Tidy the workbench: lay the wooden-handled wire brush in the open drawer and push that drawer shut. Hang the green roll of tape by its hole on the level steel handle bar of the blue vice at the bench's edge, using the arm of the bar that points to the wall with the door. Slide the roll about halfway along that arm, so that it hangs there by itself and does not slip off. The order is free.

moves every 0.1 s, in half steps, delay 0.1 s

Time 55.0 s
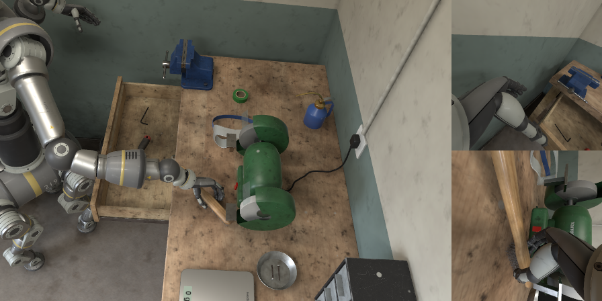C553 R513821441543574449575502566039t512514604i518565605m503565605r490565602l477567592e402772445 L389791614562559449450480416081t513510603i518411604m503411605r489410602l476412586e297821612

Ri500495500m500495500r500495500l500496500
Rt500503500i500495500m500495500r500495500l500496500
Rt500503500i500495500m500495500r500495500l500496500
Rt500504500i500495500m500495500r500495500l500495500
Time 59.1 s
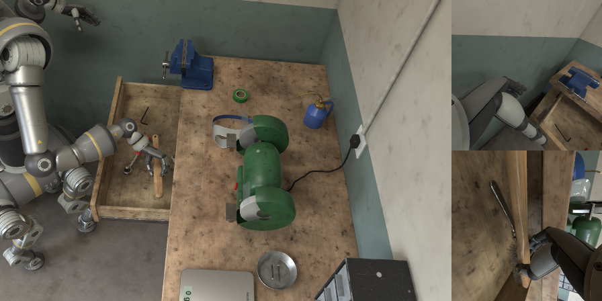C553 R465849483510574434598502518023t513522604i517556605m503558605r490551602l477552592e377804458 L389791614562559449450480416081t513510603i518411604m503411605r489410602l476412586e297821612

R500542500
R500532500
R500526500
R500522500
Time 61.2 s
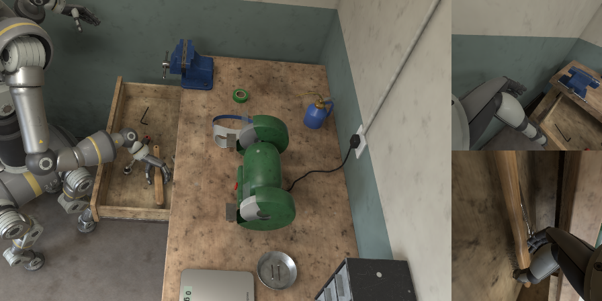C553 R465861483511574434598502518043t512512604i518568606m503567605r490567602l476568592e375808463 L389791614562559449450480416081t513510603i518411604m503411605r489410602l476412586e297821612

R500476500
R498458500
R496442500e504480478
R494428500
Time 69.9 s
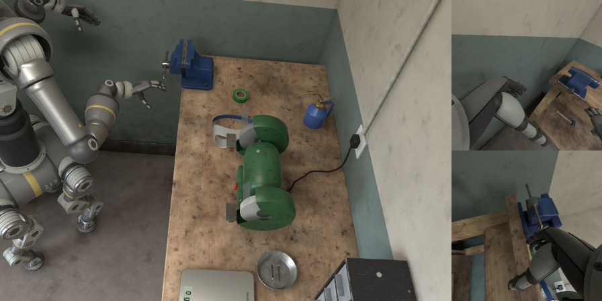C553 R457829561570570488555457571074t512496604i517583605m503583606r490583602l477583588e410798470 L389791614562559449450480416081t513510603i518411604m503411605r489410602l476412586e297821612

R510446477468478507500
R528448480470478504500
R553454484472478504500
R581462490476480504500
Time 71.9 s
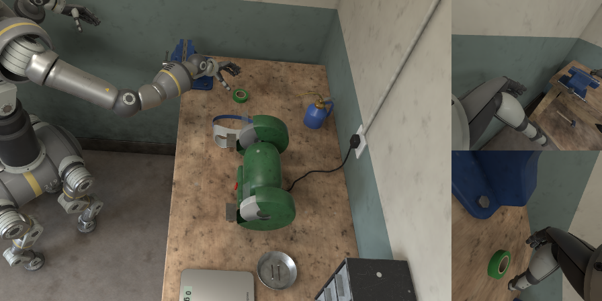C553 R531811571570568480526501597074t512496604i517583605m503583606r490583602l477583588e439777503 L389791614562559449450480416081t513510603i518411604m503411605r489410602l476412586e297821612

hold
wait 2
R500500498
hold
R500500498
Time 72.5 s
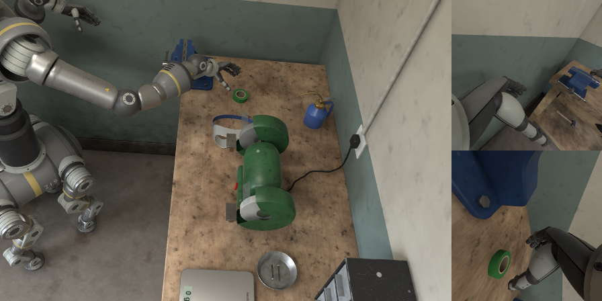C553 R531811571570568480526501596074t512496604i517583605m503583606r490583602l477583588e439777503 L389791614562559449450480416081t513510603i518411604m503411605r489410602l476412586e297821612

hold
hold
R512510497t500501500i500499500m500499500r500499500l500499500
R525524492
R537536489
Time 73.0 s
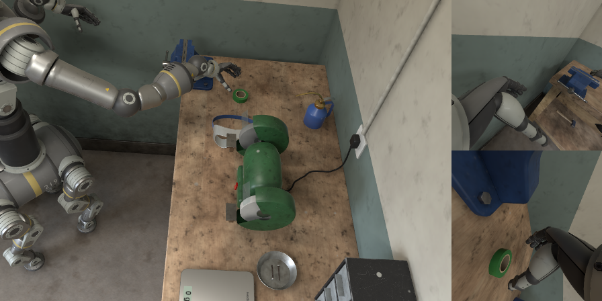C553 R532812570570568480526502596073t512497604i517582605m503583606r490582602l477582589e439777503 L389791614562559449450480416081t513510603i518411604m503411605r489410602l476412586e297821612

R541542487l500499501
R533542489
R522538494
R514532497l500501500
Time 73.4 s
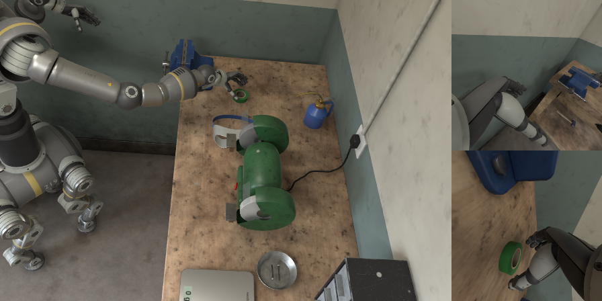C553 R540821568570568480526502596072t512497604i517582605m503582606r490582602l477581589e440777511 L389791614562559449450480416081t513510603i518411604m503411605r489410602l476412586e297821612

R508528497
R502518500
hold
R500500500
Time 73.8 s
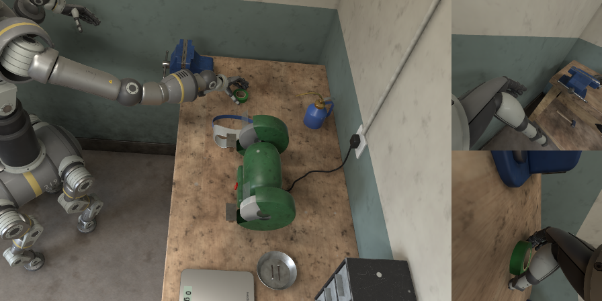C553 R541826567570568480526501596072t512497604i517582605m503582606r490582602l477581589e440778516 L389791614562559449450480416081t513510603i518411604m503411605r489410602l476412586e297821612

Rt500503500i500498500m500499500r500499500l500498501
Rt500506500i500495500m500495500r500495500l500495502
Rt500509500i500492500m500492500r500492500l500492502
Rt500506500i500490500m500490500r500490500l500496501
Rt500506500i501495500m500495500r500496500l500497501
Rt500501500i501501500m500495500r500495500l500497500
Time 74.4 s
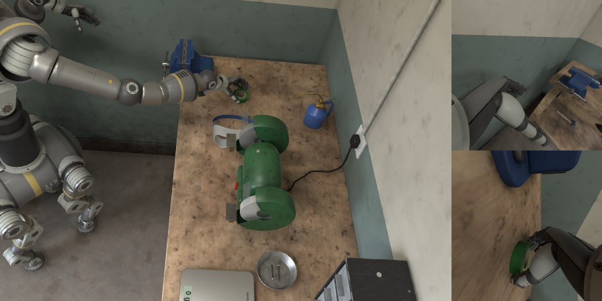C553 R541826567570568480526501596059t513504604i517575605m503575606r490574602l477574591e440778516 L389791614562559449450480416081t513510603i518411604m503411605r489410602l476412586e297821612

Rt500507500i500497500m500500499r500496500l500496500
Rt501516499i500492500m500497499
Rt501524498i500487500m500495499
Rt501524497i500486499m500493499
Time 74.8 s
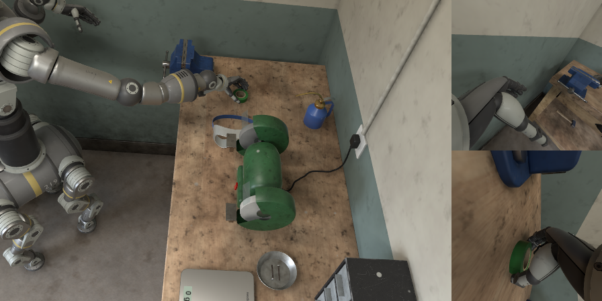C553 R541826567570568480526501596056t513506604i517575605m503573605r490569602l477570592e440778516 L389791614562559449450480416081t513510603i518411604m503411605r489410602l476412586e297821612

R500498500t501524497i500484499m500492499r500499500l500498500
R500486500t501523497
R498470498r500499500
R487456491
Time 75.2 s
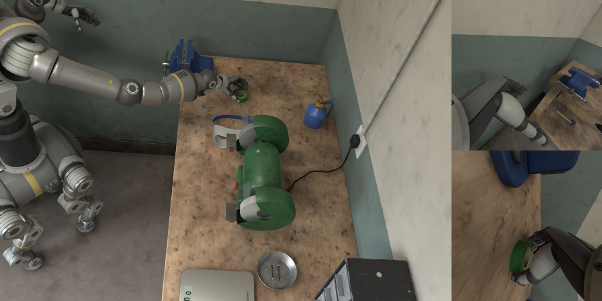C553 R541825567570568480526502596054t513507604i518575605m503573605r490568602l477569591e440777515 L389791614562559449450480416081t513510603i518411604m503411605r489410602l476412586e297821612

R472452478
R453456464
R434462455
R418468456
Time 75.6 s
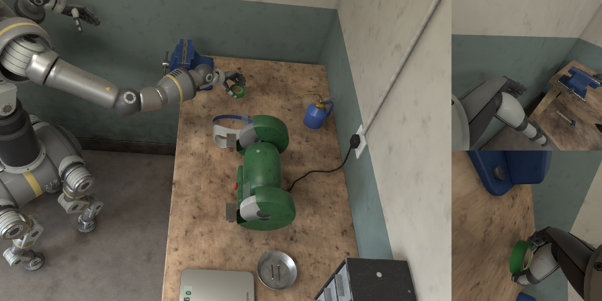C553 R537816564570568480526501596054t512507604i518575605m503573605r490568602l477569591e439777501 L389791614562559449450480416081t513510603i518411604m503411605r489410602l476412586e297821612

R409476463e476474398
R402486478
R399496490
R398502498
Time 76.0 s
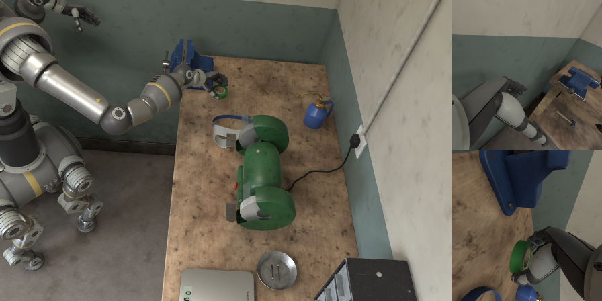C553 R516810555571568480526501596054t512507604i518575605m503573605r490568602l477569591e434772479 L389791614562559449450480416081t513510603i518411604m503411605r489410602l476412586e297821612

R400504500
R408504501
R418504502
R440502503
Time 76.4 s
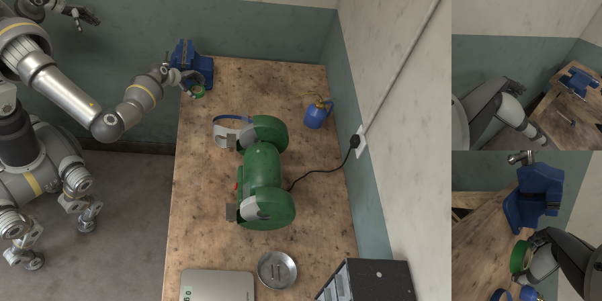C553 R495810555571568480526501597054t512507604i518575605m503573605r490568602l477569591e430769469 L389791614562559449450480416081t513510603i518411604m503411605r489410602l476412586e297821612

R460502501
R482502499
hold
hold
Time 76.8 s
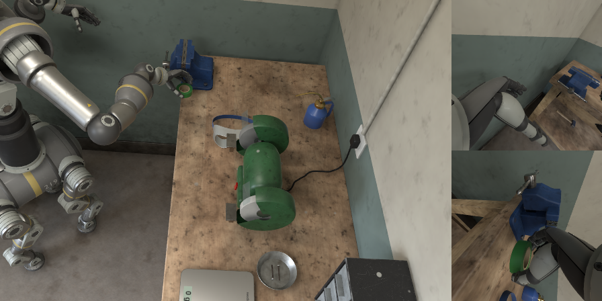C553 R485811555570568480526501596054t512507604i518575605m503573605r490568602l477569591e428768467 L389791614562559449450480416081t513510603i518411604m503411605r489410602l476412586e297821612

hold
hold
R500498502
Rt503523497i499484499m501492499
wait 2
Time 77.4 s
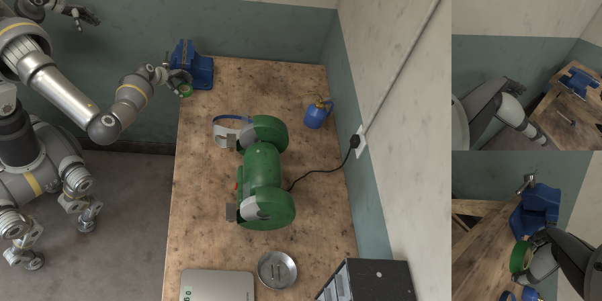C553 R485811555570568480526501596054t513507604i518575605m503573605r490568602l477569591e429768467 L389791614562559449450480416081t513510603i518411604m503411605r489410602l476412586e297821612

R490500503504498500500
R477500508512496497500
R459500513522494494500
R445500518528492494500
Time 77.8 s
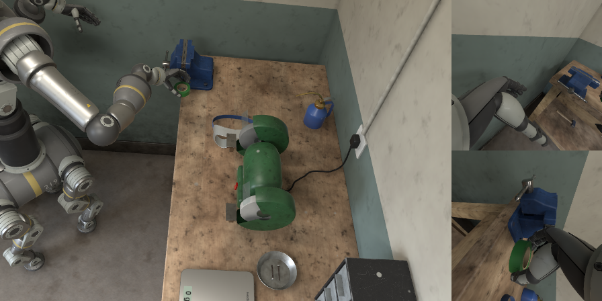C553 R482810557572568485524495597054t514507604i517575605m504573605r490568602l477569591e428767466 L389791614562559449450480416081t513510603i518411604m503411605r489410602l476412586e297821612

R437500521534492493500t500523496
R435500521536492493500e478512480
R434502523536490493500
R434500525536490493500
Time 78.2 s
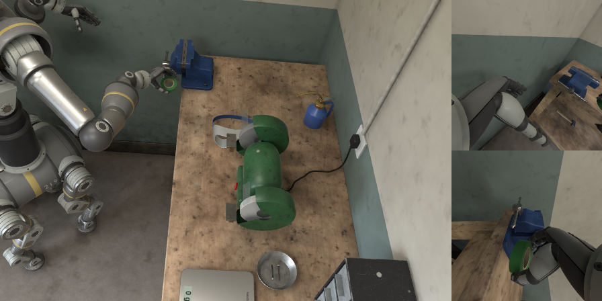C553 R469810562575565507517470594054t514507604i517575605m504573605r490568602l477569591e424769461 L389791614562559449450480416081t513510603i518411604m503411605r489410602l476412586e297821612

R436500523538490493500
R438502525537490491500
R442504529535490491500
R449504534535492491500e421594512
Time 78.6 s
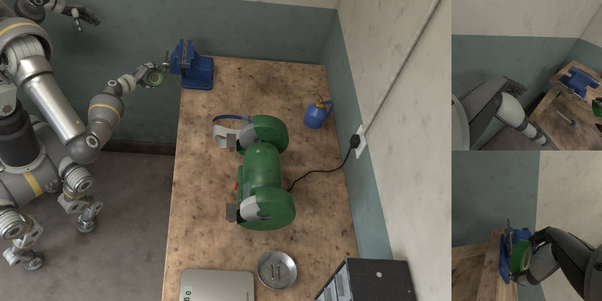C553 R456810567577558527509448585054t513507604i517575605m504573605r490568602l477569591e413782458 L389791614562559449450480416081t513510603i518411604m503411605r489410602l476412586e297821612

R457504542537492491500e414598527
R464506547537490491500
R470510553535490491500e418588557
R477512560533490491500e471556559
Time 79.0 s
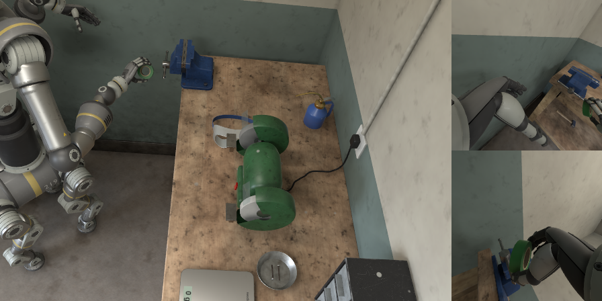C553 R446811578578541548500424565054t513507604i517575605m504573605r490568602l477569591e394803464 L389791614562559449450480416081t513510603i518411604m503411605r489410602l476412586e297821612

R485512567535490491500e521532563
R494512573537490491500
R498514578538490493500
R503514584538490493500
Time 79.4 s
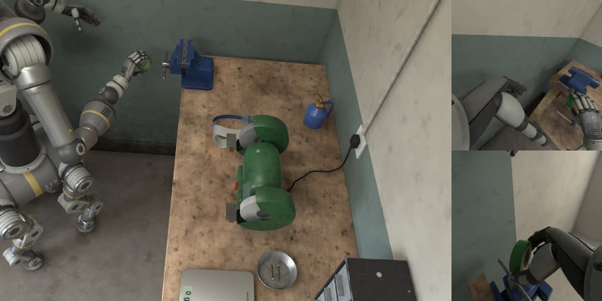C553 R443814593576521562491410543054t513507604i517575605m504573605r490568602l477569591e394812478 L389791614562559449450480416081t513510603i518411604m503411605r489410602l476412586e297821612

R507516586536490493500
R511516585536488493500
R518516581534490493500
R530516572530492494500
